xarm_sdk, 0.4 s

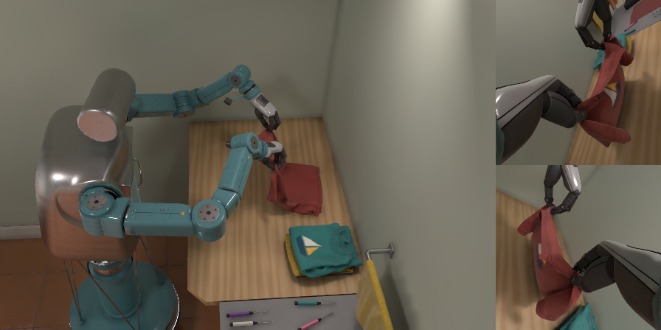R 623 18 1008, 19 -1 -98, 80 58 15, 0, tips 15 42 123, 21 56 125, 4 56 124. L 637 216 1008, 19 -2 -98, -71 69 -15, 0, tips 15 -42 122, 20 -54 125, 4 -52 123. Base. Camera 357 -1167 2220, 10 70 -71, 99 -13 2
right.set_servo_cartesian([622.8, 18.0, 1007.6, 171.4, 6.4, 124.6])
right.set_gripper_position(0)
right.move_thumb(15.1, 41.5, 122.9)
right.move_index(21.0, 56.1, 124.9)
right.move_middle(4.2, 55.6, 124.3)
left.set_servo_cartesian([636.9, 215.6, 1007.8, -171.4, 6.7, -133.1])
left.set_gripper_position(0)
left.move_thumb(15.5, -41.7, 122.5)
left.move_index(20.3, -54.3, 125.0)
left.move_middle(3.8, -52.0, 123.4)
base.move(0.0, 0.0, 0.0)

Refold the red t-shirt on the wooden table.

right.set_servo_cartesian([603.9, 19.5, 988.9, 174.0, 5.5, 127.4])
right.move_thumb(17.3, 57.4, 116.3)
right.move_index(19.9, 43.7, 119.7)
right.move_middle(4.7, 51.7, 122.4)
left.set_servo_cartesian([618.0, 217.0, 988.4, -174.1, 5.3, -135.9])
left.move_thumb(17.6, -56.5, 116.4)
left.move_index(19.7, -40.4, 119.0)
left.move_middle(4.1, -49.0, 121.9)
base.move(-0.1, -0.1, 0.0)
